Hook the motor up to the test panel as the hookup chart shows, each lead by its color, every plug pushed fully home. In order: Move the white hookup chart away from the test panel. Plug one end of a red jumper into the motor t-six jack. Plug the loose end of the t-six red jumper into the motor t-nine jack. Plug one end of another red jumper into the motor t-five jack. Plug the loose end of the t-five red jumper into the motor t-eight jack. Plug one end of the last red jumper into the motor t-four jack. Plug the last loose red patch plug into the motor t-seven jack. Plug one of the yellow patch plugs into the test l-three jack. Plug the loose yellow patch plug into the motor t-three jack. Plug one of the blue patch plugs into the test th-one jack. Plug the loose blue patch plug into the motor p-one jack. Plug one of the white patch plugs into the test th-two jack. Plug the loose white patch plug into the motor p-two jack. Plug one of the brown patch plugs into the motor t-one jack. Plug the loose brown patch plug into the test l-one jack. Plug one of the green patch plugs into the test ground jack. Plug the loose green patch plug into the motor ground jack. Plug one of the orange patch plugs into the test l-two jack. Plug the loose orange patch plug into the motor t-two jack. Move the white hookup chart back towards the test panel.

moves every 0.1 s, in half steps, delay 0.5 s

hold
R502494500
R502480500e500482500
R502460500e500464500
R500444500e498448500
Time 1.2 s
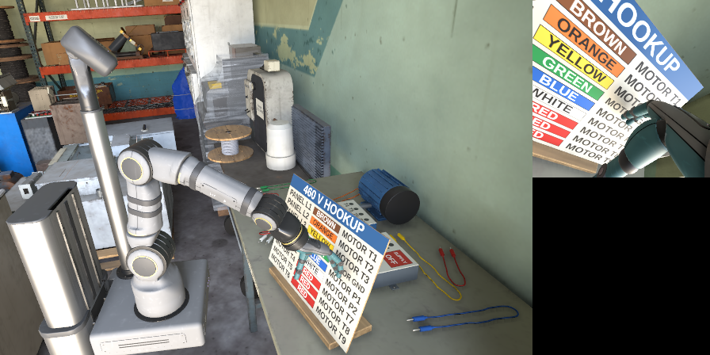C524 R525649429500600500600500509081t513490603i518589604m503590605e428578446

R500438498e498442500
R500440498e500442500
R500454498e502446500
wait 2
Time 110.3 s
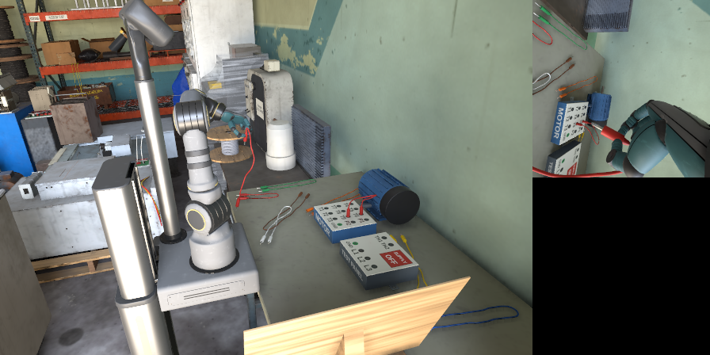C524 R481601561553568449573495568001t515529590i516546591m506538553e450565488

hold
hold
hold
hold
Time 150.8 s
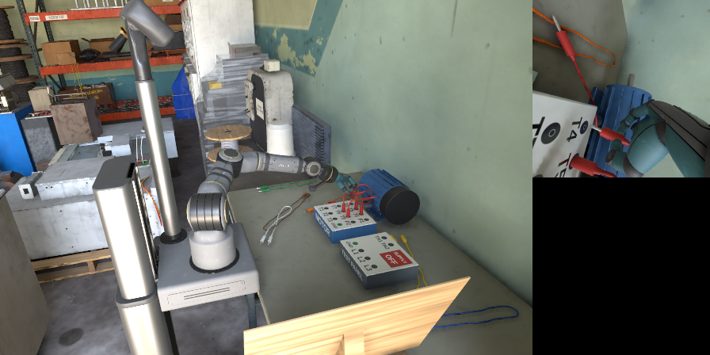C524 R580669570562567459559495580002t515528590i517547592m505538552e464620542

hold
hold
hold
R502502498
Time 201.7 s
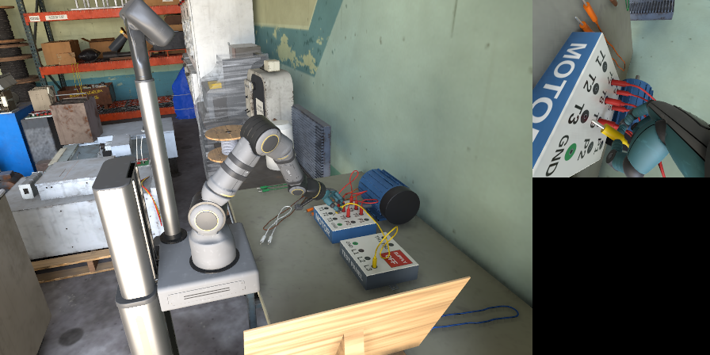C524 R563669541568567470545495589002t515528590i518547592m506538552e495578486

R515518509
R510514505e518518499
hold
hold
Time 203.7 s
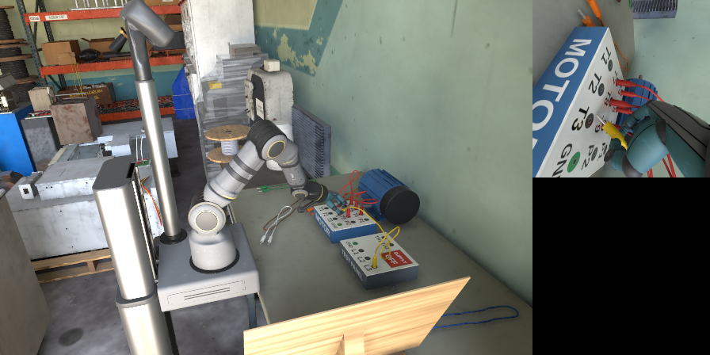C524 R565672543568567470545495589002t517528590i515547591m506538552e498582486

hold
hold
R500502500
R500504500t499510496
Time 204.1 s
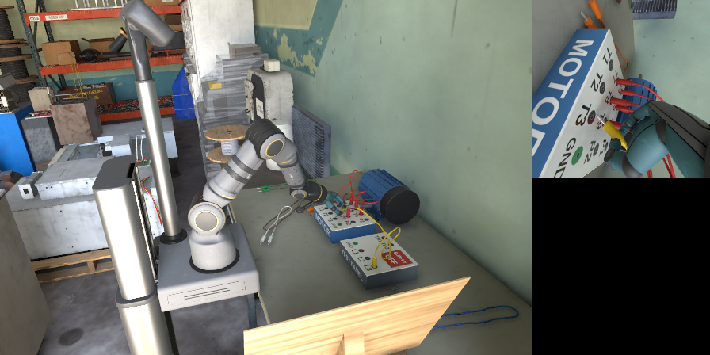C524 R564672541568567470545495589002t517528590i516547591m506538552e497581485

R500506500
R502506498
R502506498
R500506498
R496502500
R492498502
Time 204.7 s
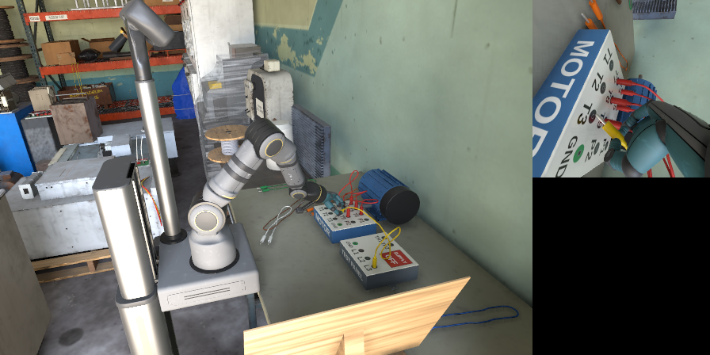C524 R564672541568567470545495589002t517528590i516547591m506538552e498581485

R488494505
R486494507
R484494507
R482496509t500511494i502490493
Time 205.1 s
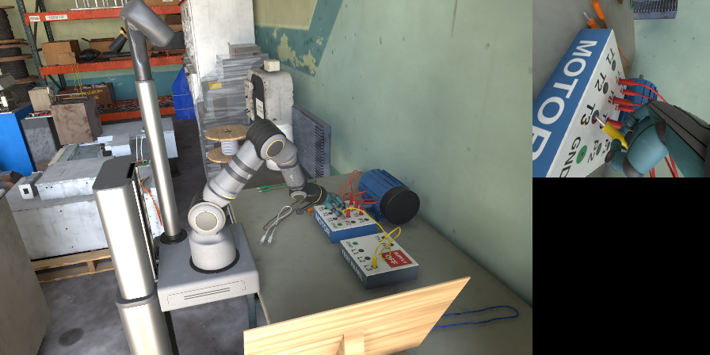C524 R564673541568567470545495589002t516528590i516547591m506538552e498581485

R482498507t501513493i503487491m500500501
R482500507t501515492i503486490
R482502507500500500500t503517490i503484489
R482502507t503519488i504483487
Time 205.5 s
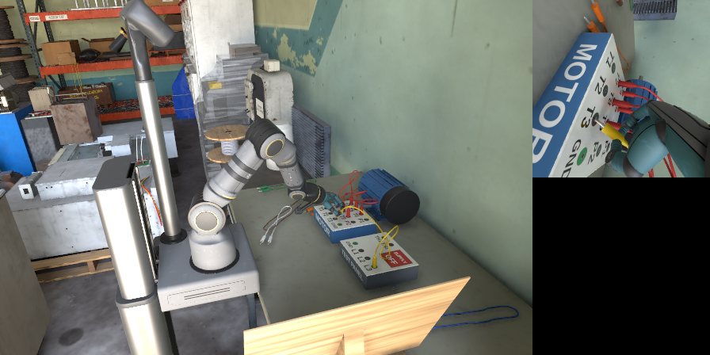C524 R562673542568567470545495589002t516528590i516547591m506538552e497581486

Rt504521487i505481486
hold
hold
hold
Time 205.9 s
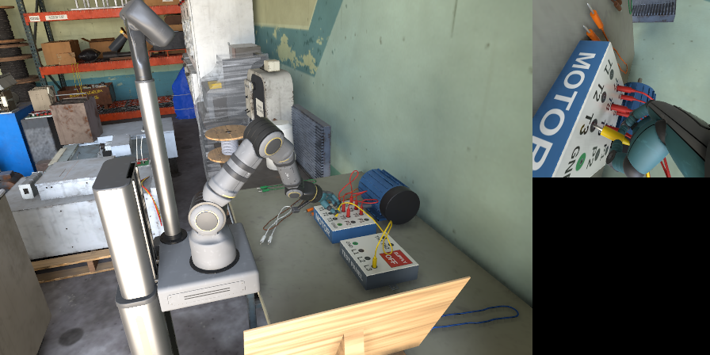C524 R560672543568567470545495589002t514528590i516546591m506538553e496580487

R500502498
R502506498
R502510496
R502516496
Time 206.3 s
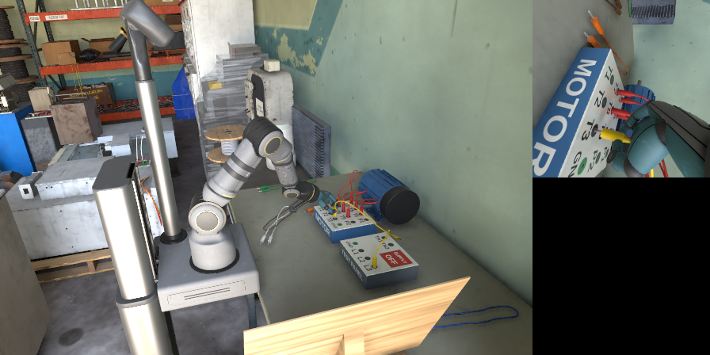C524 R558672544568567470545495589001t514528590i516546591m506538553e496580487

R500524496
R500528498
R498530498
R498532498
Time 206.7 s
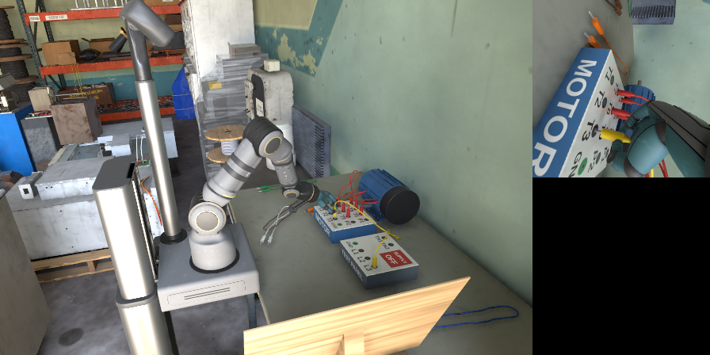C524 R558672544568567470544495589001t514529590i516547591m506538553e496580487

R500534496
R498528496t504521487i505479484
hold
hold
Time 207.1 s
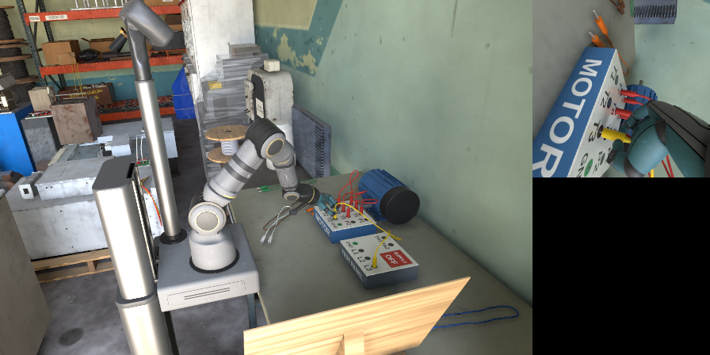C524 R558675543569566470544494589001t513529589i516547591m506538553e498582488

R500514498
R500506500
hold
hold
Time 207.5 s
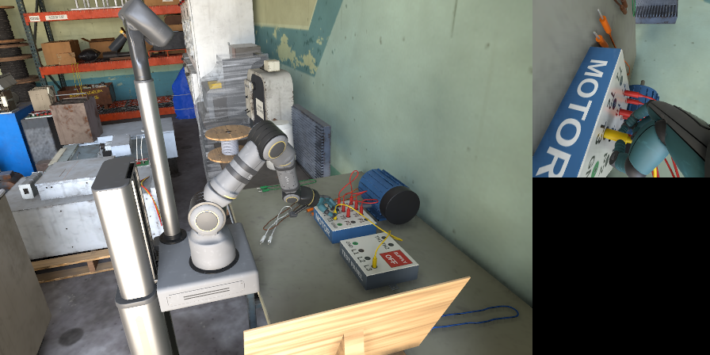C524 R558677543569566470545494589000t511530588i515547591m506538552e500583488

R500506500
hold
hold
R500504500t505516492i504483489
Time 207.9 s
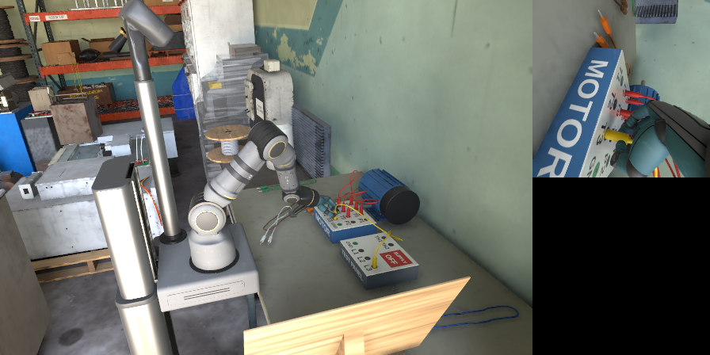C524 R558677543568567470545494589000t511530588i515547591m506538552e499583488

R500502500t501506498i501493497
R500500498t500499500i500500501
Rt500499500i500501500
Rt500498500i500501499
R502500498t500498500i500501499
R498498500t500494501i499506499m500500501e504502496
R490492505t501488502i498513499m500499504
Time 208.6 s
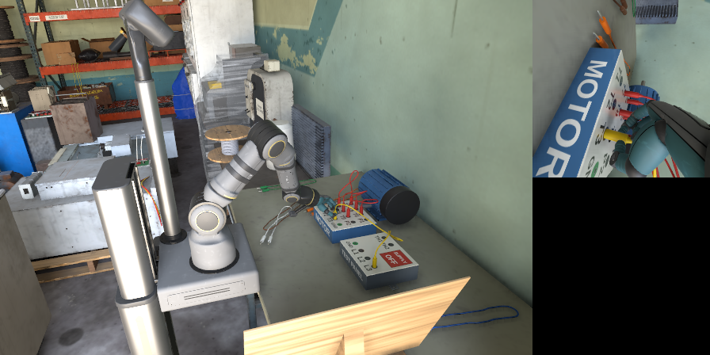C524 R558676544568567470544495589002t511528589i515548593m506538553e499582488

R478478509t501485502i498518499m500500505
R471460512t501484505i498518502m500500505
R467440510502498502500t501484509i499517509m500500505
R468426504502496508500t501485513i500514513
R487414483507494518500t501490509m500499503
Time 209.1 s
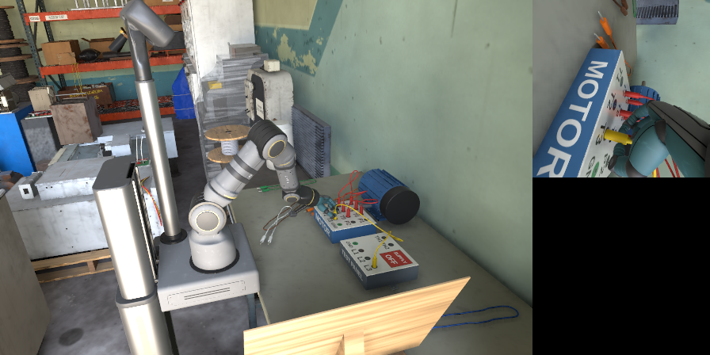C524 R557676544568567470544495589011t511522590i514555592m506538554e499582488

R510412457512490529500i500503504
R540418424516486541500
R562430392519482551500
R581444367519480557500
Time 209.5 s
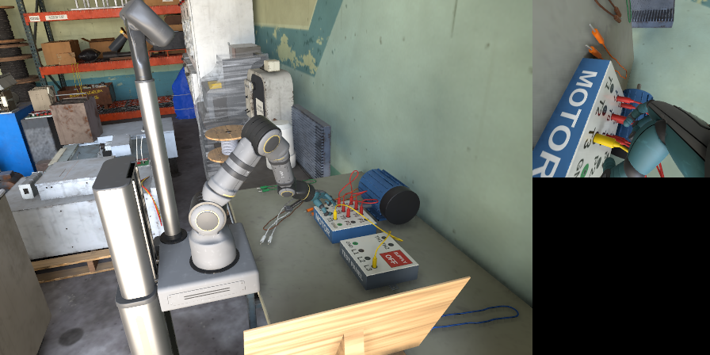C524 R553669545568568471544495590042t512503600i512578600m506537560e492577487

R592456351517478561500e526512434
R597464342518478563500
R601468338516478563500
R599470338514480565500
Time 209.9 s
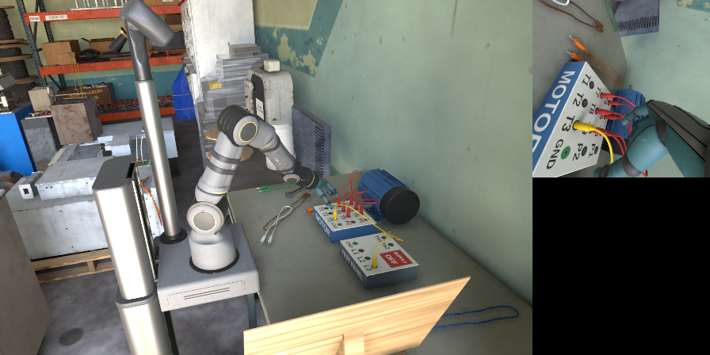C524 R556657538556580480539495592048t513498604i512581604m506536562e478569480

R595472342512480563500
R582470361509482560500
R568468386507484554500
R549466415504488544500
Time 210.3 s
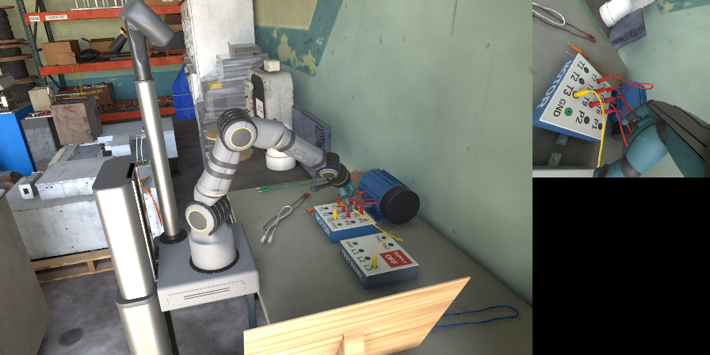C524 R569651517530595494529497596048t513498604i512581604m506536562e484572471

R533466444502490534500
R516472467501494524500
hold
hold
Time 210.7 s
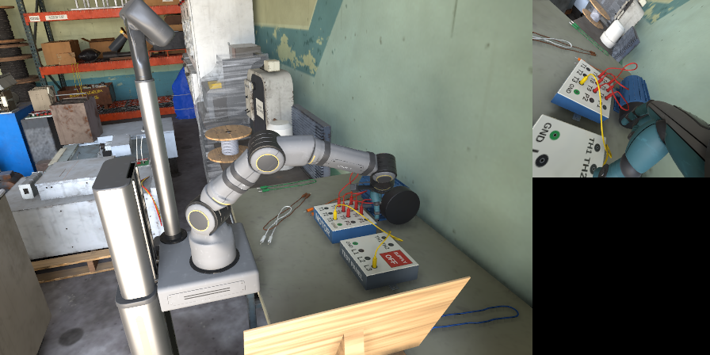C524 R582646496499600502520498598048t513498604i512581604m506536562e503588464

hold
R500498500
hold
hold
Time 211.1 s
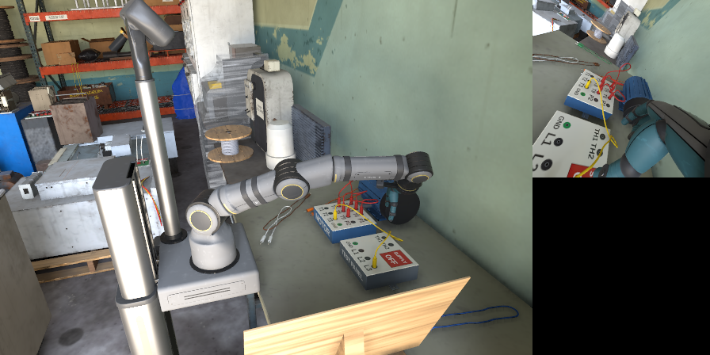C524 R585642488484599503516500599048t513498604i512581604m506536562e514606467

hold
hold
B500496500
B500485500
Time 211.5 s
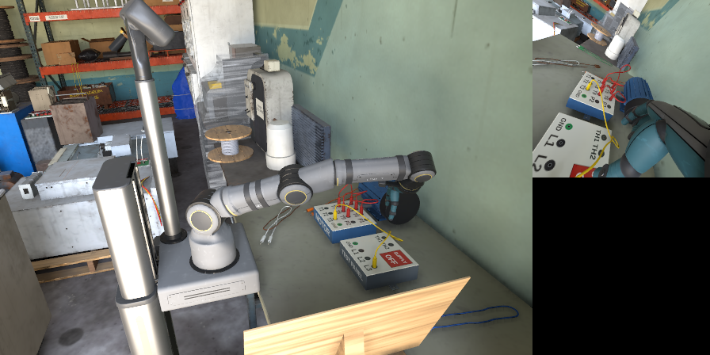C524 R585641488483599503516500599048t513498604i512581604m506536562e515608467

B500470500
B501456500
B501446500
B501439500
B501437500
